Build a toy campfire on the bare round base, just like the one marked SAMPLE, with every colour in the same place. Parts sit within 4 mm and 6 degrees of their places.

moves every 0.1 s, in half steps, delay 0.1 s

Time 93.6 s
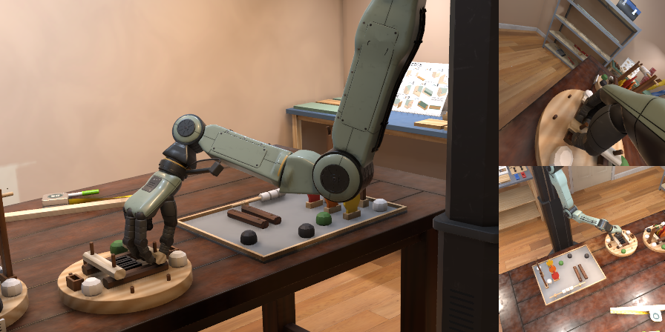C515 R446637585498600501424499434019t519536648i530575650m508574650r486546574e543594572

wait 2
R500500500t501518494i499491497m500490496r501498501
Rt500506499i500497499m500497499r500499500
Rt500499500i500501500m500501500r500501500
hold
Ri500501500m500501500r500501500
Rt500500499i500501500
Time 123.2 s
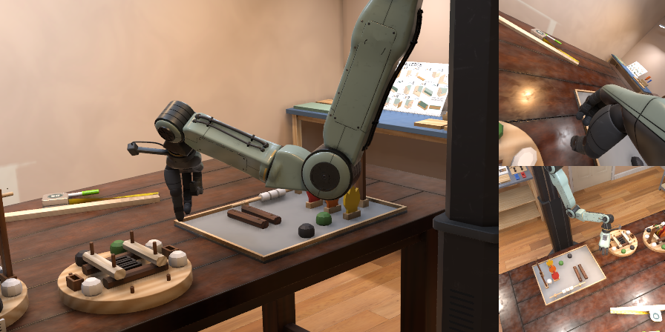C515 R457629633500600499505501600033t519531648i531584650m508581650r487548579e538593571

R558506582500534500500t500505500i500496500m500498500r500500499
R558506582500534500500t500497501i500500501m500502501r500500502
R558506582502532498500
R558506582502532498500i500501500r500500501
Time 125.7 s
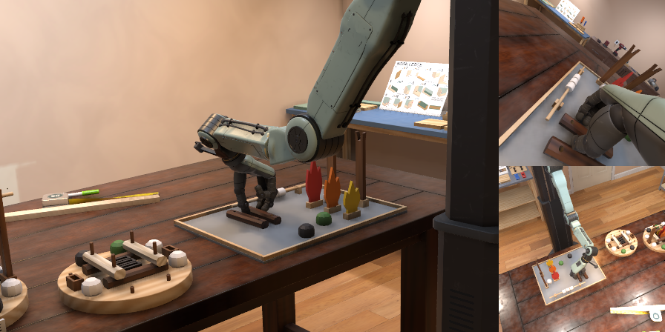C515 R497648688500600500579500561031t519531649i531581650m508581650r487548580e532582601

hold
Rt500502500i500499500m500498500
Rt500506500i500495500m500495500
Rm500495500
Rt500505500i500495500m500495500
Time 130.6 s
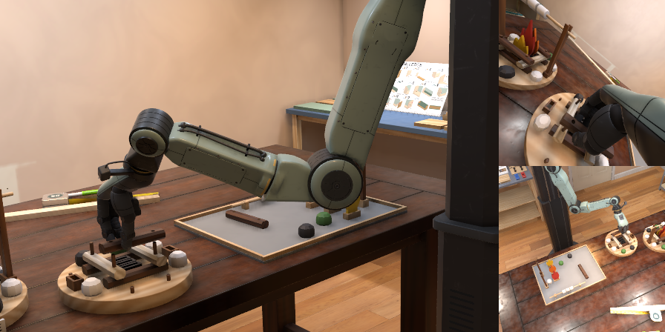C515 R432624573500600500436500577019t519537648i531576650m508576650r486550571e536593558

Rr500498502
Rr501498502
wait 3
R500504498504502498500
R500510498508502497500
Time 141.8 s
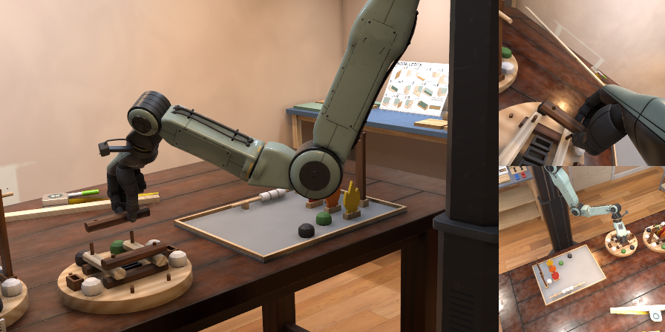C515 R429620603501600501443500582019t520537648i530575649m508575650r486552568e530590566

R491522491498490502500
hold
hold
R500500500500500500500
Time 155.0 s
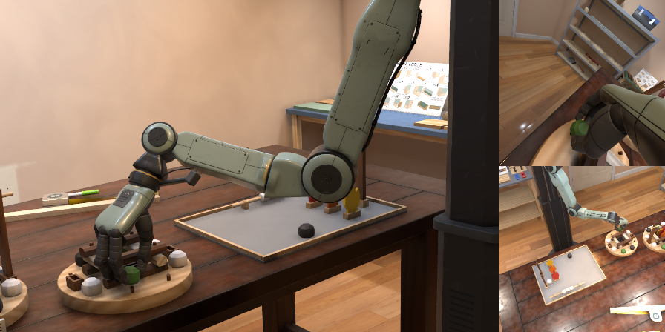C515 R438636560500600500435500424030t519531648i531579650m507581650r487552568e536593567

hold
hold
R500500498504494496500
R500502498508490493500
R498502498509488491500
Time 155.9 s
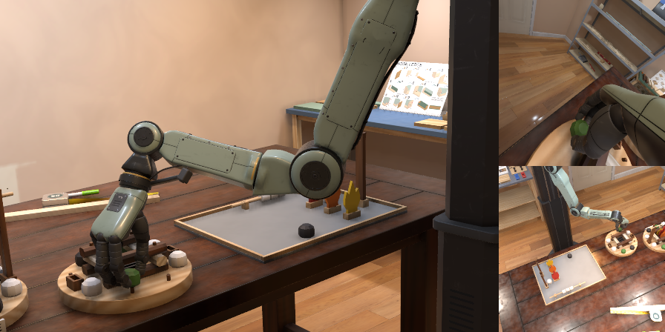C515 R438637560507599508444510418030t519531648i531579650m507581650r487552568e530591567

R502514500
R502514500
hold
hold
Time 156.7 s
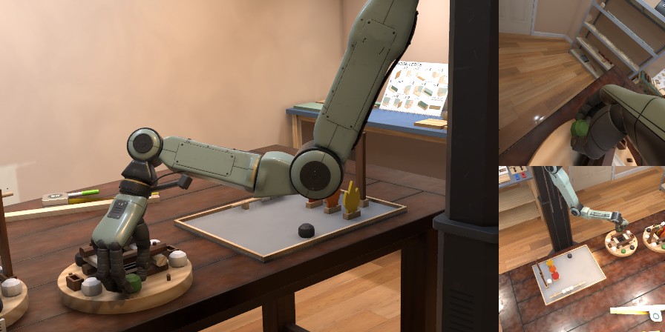C515 R438640560507599508444510418030t519531648i531579650m508581650r487552568e531591567

R500470500502502500500
R500476500502504498500
R500496500
R500514500500502500500
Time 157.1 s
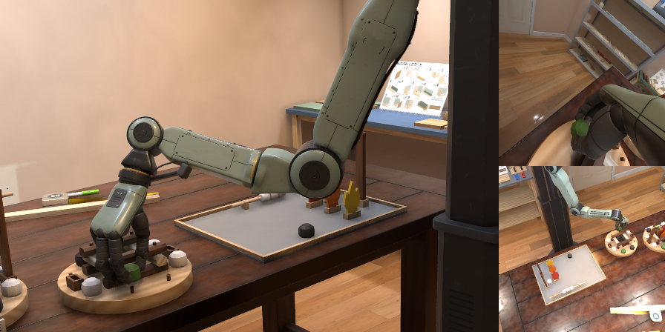C515 R438635560507599508443511419030t519531648i531579650m508581650r487552568e530590567

R500512500500502500500
hold
R500500500
hold
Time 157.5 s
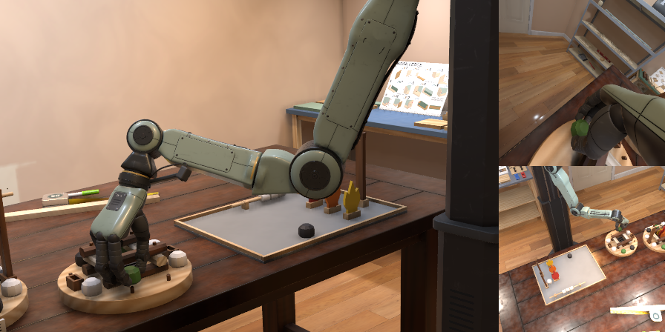C515 R438636560508599508442511419030t519531648i531579650m508581650r487552568e530591567

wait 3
R502502502496502504500
R502506502493504509500
R502510502494504506500
R502514502496502504500t502517496
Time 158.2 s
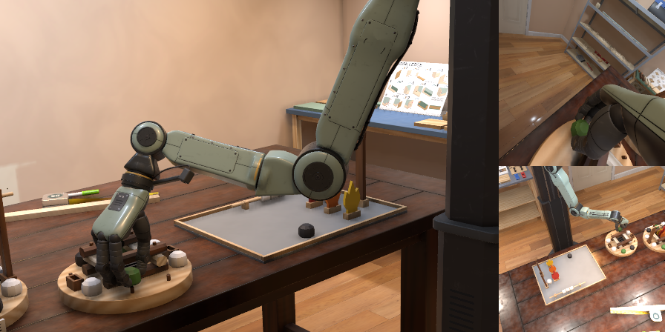C515 R438637560505600505440507420030t519531648i531579650m508581650r487552568e533591567

R500516502
R500516500
hold
R502502500
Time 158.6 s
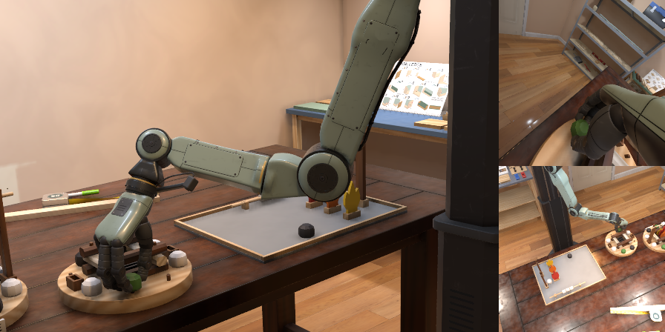C515 R438640560503600504439505421030t519531648i531579650m508581650r487552568e534592567

hold
R500500500
R500502500
R500506500
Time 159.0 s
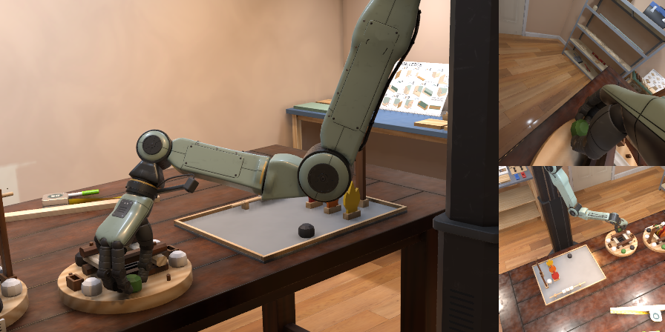C515 R438641560503600504439505421030t519531648i531579650m508581650r487552568e534592567

R500510500
hold
R500502500
hold
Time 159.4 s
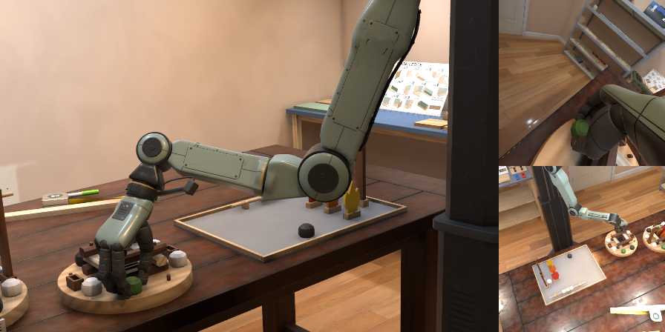C515 R438642560503600504439505421030t519531648i531579650m508581650r487552568e534592567

hold
Rt502513497i499494499m500494498
Rt501504499i500498499m500498499
Rt500499500i500501500m500501500
hold
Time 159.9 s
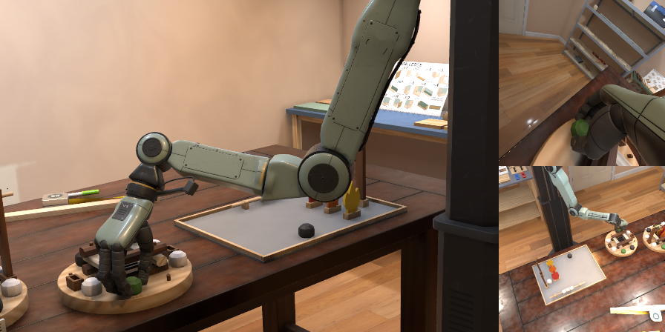C515 R438642560503600504439505421032t519530648i531579650m509582650r487552568e534592567

Rt500499500m500501500
Ri500501500
Rt500497500i500503500m500503500
Rt500497500i500504500m500503500
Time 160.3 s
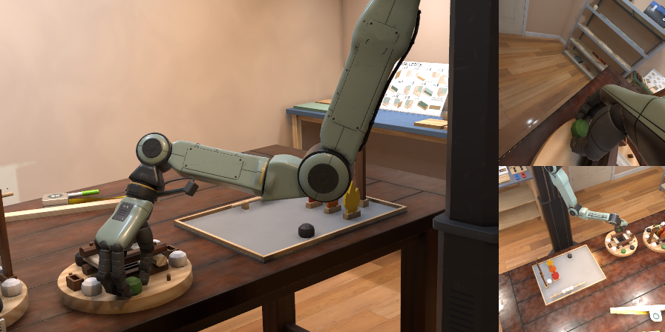C515 R438642560503600504439505421035t519528648i531581650m509583650r487552568e534592567

Rr500499501
Rt500499500i500503500r500498505
R500498500r500497508
R500490500r500497508
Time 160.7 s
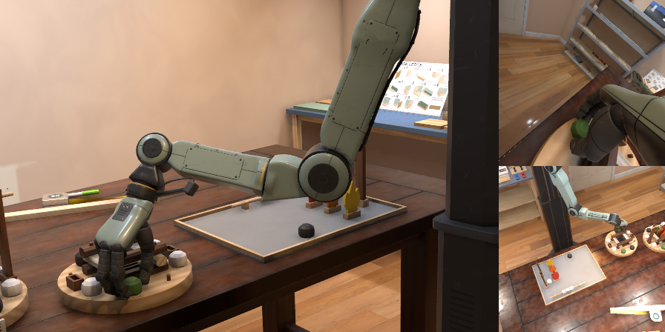C515 R438642560503600504439505421041t519526648i531585650m509586650r487550571e535592567

R500480500r500499506
R500470500r500500504
R504462502500502500500
R519454519500508500500
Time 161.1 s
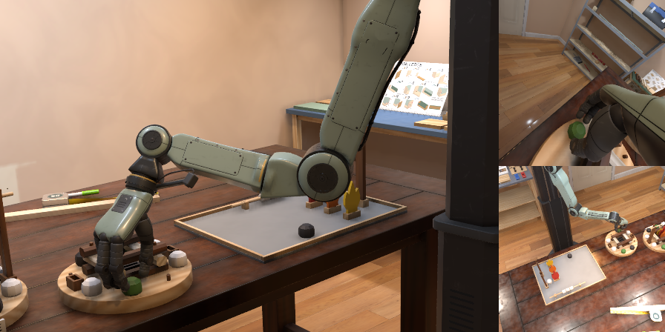C515 R438637560503600504439505421042t519525648i531586650m509586650r487548579e534592567

R539452537500514500500
R554466552500522500500
R562486562500528500500
R569500568500530500500
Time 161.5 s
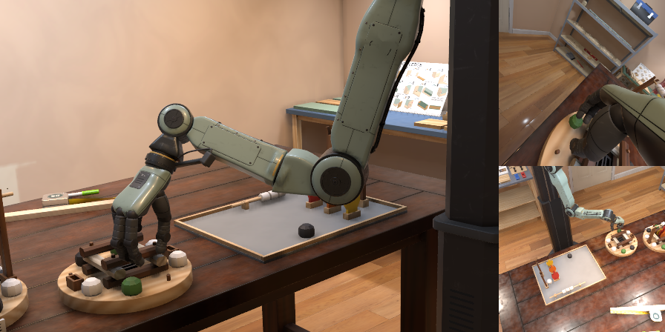C515 R448628569502600504429504430042t519525648i531586650m509586650r487549579e541594567

R573504571500528500500
R575508573500524500500
R575508575500524498500
R575508575502524498500
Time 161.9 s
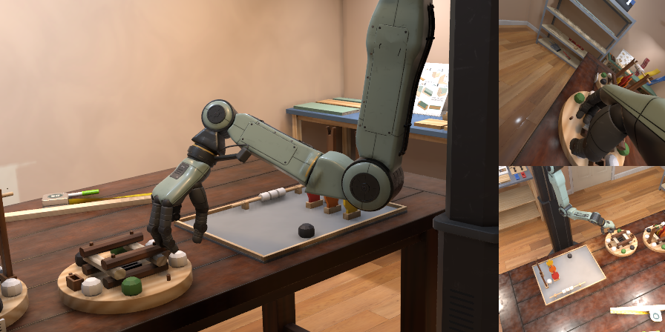C515 R464629584502600502416502446042t519525648i531586650m509586650r487549579e556597566

R575508575502524500500
R575508575502524500500
R575508575502524498500
R577508575502522498500
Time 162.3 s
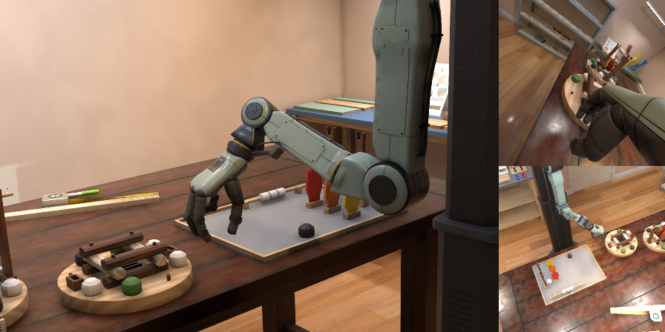C515 R481630601501600502407501462042t519525648i531586650m509586650r487549579e566598561

R575508575500522498500
R575508575500524498500
R575508575502524498500
R577508575502524498500
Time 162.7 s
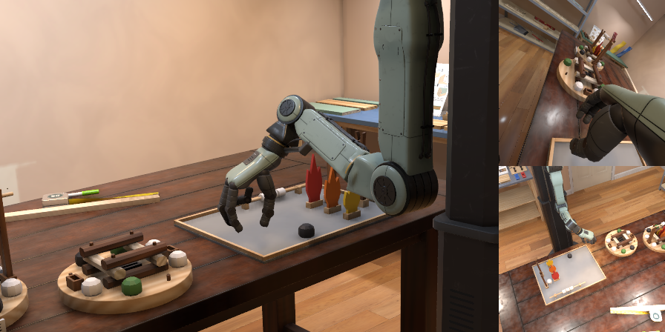C515 R498632617501600501402501479042t519525648i531586650m509586650r487549579e570598558

R577508575500524498500
R575508575500524498500
R573508575502524498500
R569510570502526498500
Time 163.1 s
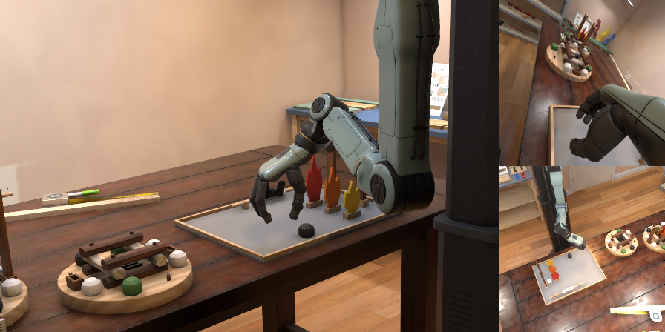C515 R515634633500600500400500497042t519525648i531586650m509586650r487549579e569598559

R562512562500528500500
R549520547500520500500
R534526534502510498500
R517518519
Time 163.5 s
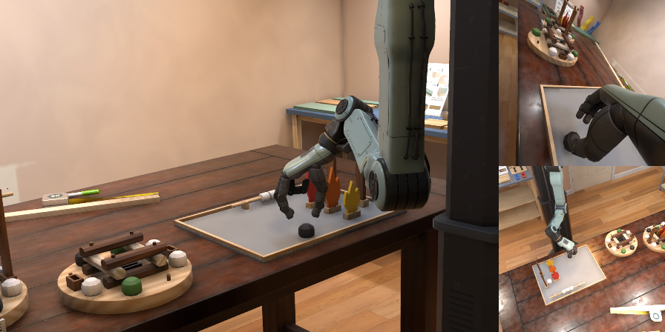C515 R528637645499600499401499514042t519525648i531586650m509586650r487549579e568598562

R504506506502502498500
hold
hold
hold
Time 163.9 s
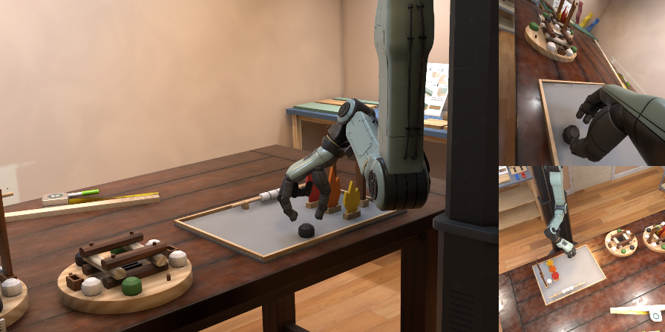C515 R529639646500600500401500515042t519525648i531586650m509586650r487549579e568598563

hold
R500522500500498500500
R500542500
R500542498500498500500
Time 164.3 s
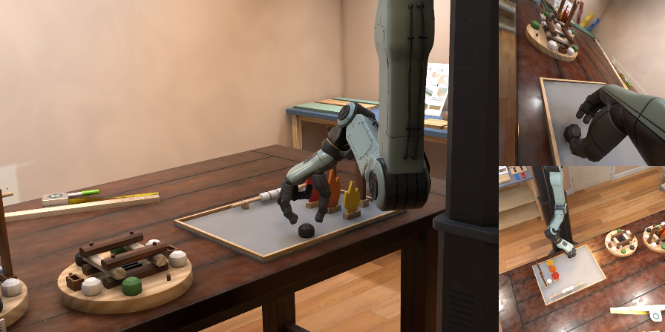C515 R529642646500600500401500515042t519525648i531586650m509586650r487549579e568598562

R500530500
R500516500
R500504500500500500500
hold
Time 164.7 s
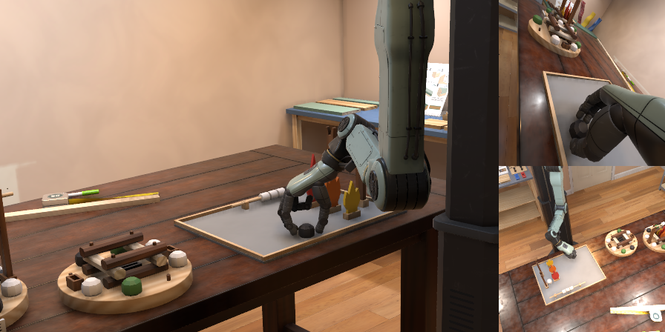C515 R529647646500600500401500514042t519525648i531586650m509586650r487549579e568598562

R500500500
Rt501501500i500499500m500498500
Rt501504500i500495500m500495500
hold
Rt500504500i500495500m500495500
Rt500498500i500495500m499500500
Ri500495500
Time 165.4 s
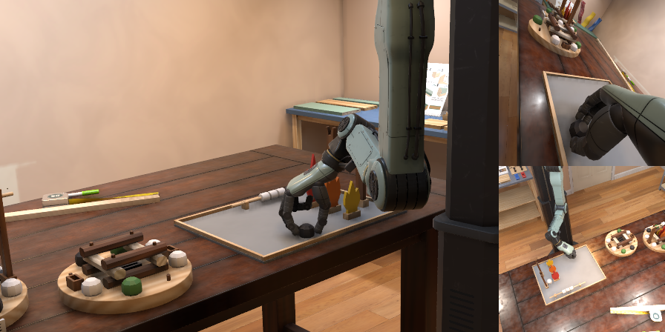C515 R529647646500600500401500514035t520528648i531581650m509582650r487549579e568598562

Rt500504500i499499500m500497499
Rt501513498i499498499m500494498r500500497
R500498500
R500488500t501511498i499496499r500500496
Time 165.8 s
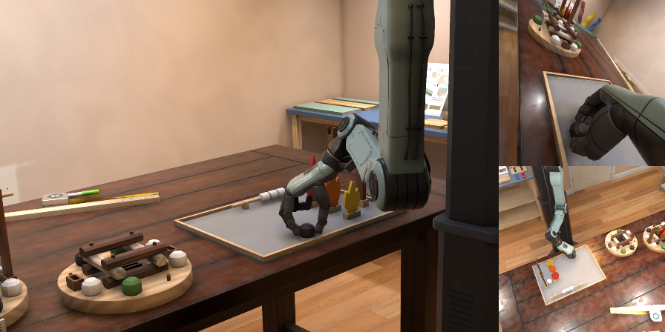C515 R529647646500600500401500514033t520528649i531579650m508581650r487549579e568598562

R498476498t501511498i499495499m500494498r500500497
R485458485500494500500t500513498i499494499m500492498r500500497
R468448466500486500500t500513497i500493498r500500497
R455458455500478500500t500514497r500501497
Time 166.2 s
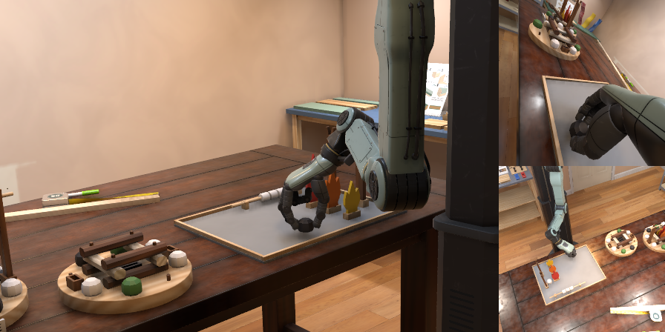C515 R527642645500600500401500512032t520529649i530579650m508580650r487549574e568598562

R446474448498472500500t501516496i499493498m500491497r500501497
R438484440498472500500t501518496i499493498r500501497
R431490432498472500500r500501497
R429492429498474502500
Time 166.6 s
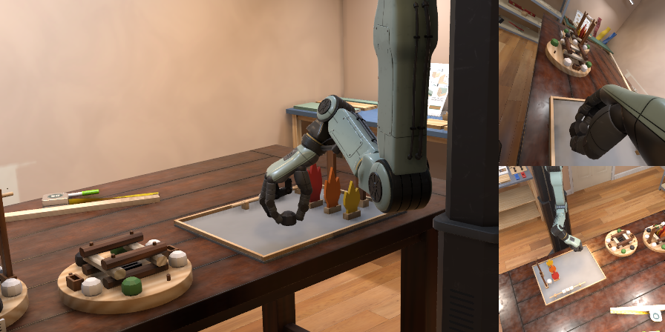C515 R516635633501600500400501493031t520529649i531579650m508580650r487550570e568598560

R429492429498476502500r500501498
R429492429498476502500
R427492429500476502500
R427492431498476502500
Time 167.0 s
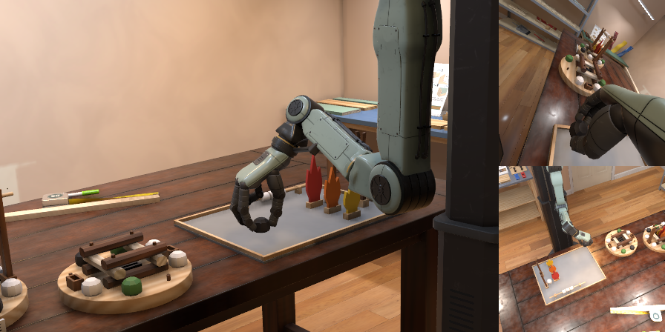C515 R500633617501600500404501473031t520530649i531579650m508580650r487551567e569598559

R429494429498476502500
R429494429498476502500
R427492429498476502500
R427490429498476502500
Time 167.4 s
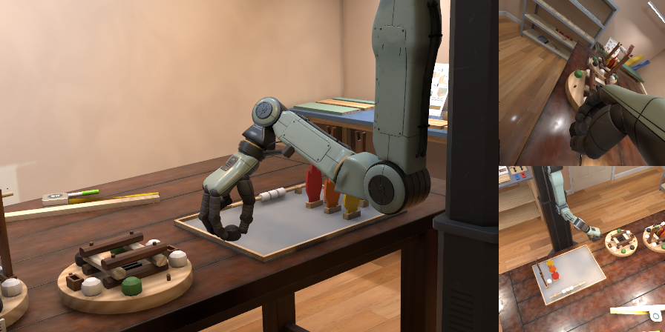C515 R483632602502600501410502456031t520530649i531579650m508580650r487551567e566598562

R429492431498476502500
R429494433498474502500
R431498432498472502500
R436506436498472502500
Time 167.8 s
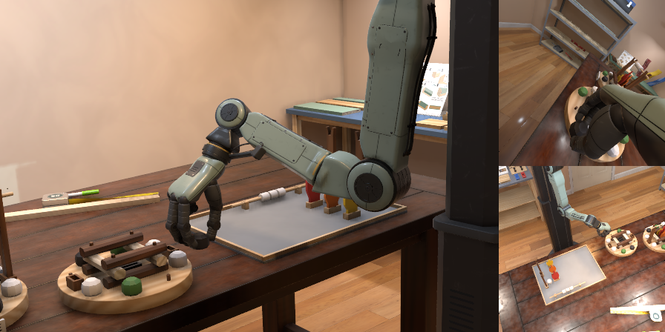C515 R469630588502600501419502442031t520530649i531579650m508580650r487551567e558597566

R444516446498476502500
R459528463496482502500
R476534478498486502500
R489522491
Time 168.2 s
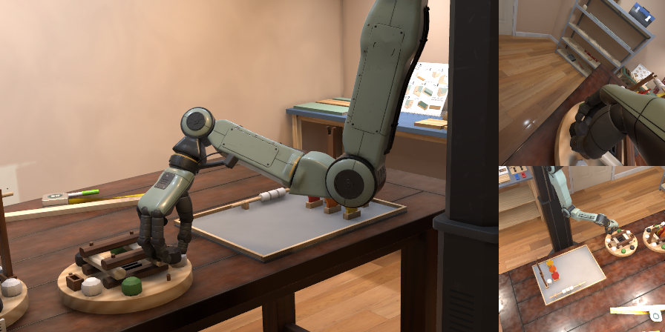C515 R455633575501600501433502426031t520530649i531579650m508580650r487551567e548596568

hold
R500500500498500502500
hold
hold
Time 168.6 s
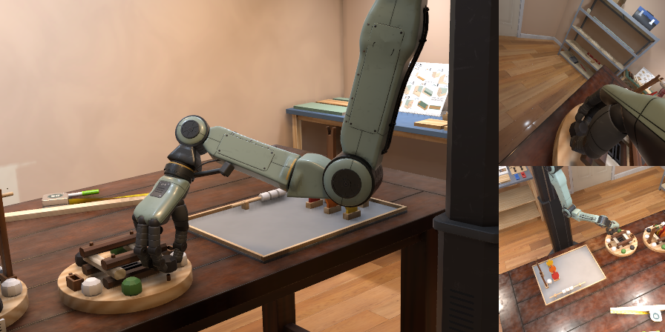C515 R454636574500600500435501424031t520530649i531579650m508580650r487551567e547596568

hold
hold
R502506500500494500500
R504514498500490500500
R502518498
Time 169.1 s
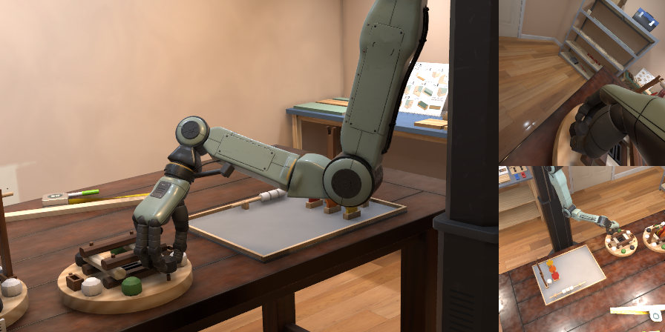C515 R454637574500600500437500423031t520530649i531579650m508580650r487551567e547596568

R500516500500498500500
R500510500
hold
R502500500
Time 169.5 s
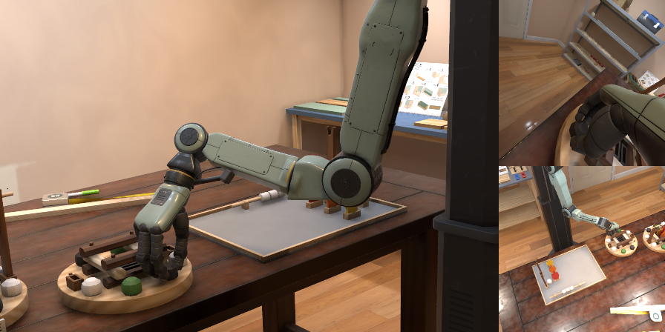C515 R454640573500600500439500421031t520530649i531579650m508580650r487551567e547596568

hold
hold
R500506500
R500510502
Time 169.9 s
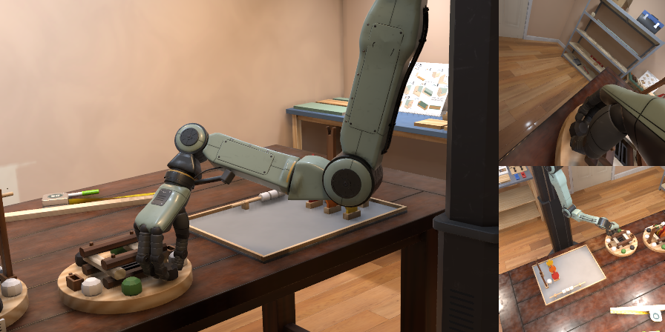C515 R454640573500600500439500421031t520530649i531579650m508580650r487551567e547596568

R500508500
hold
hold
Rt500513497i499495499m499493498
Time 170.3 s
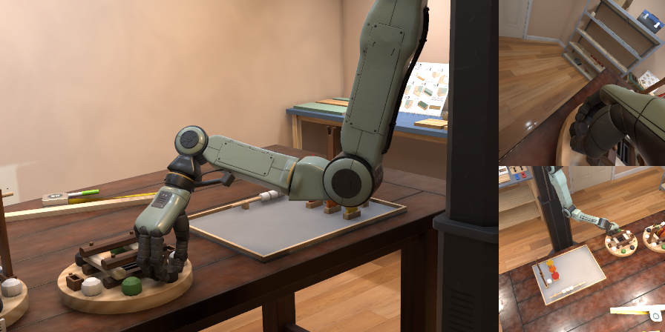C515 R454641573500600500439500421031t520530649i531579650m508580650r487551567e547596568

Rt500505499i500498499m500497499
Rt500499500i500501500m501500500
Rm500501500
Rt500499500i500501500m500501500
